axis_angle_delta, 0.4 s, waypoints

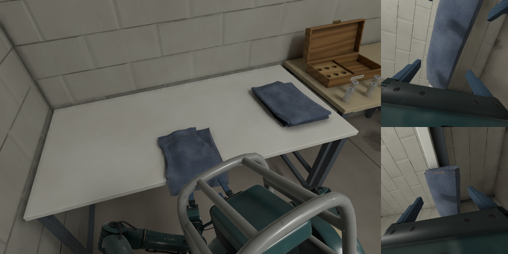R 455 -86 768, 99 14 1, 1 0 -100, 110. L 452 46 771, 99 -15 -1, -1 -2 -100, 110. Base. Camera -92 119 1673, 73 -13 -67, -24 -97 -7

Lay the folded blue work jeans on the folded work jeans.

right position: 6.1 0.1 0.1; rotation: 0.89 0.45 0.00 0.5
left position: 5.9 0.0 0.1; rotation: 0.65 0.70 0.30 0.1
base: 0.0 0.0 0.0
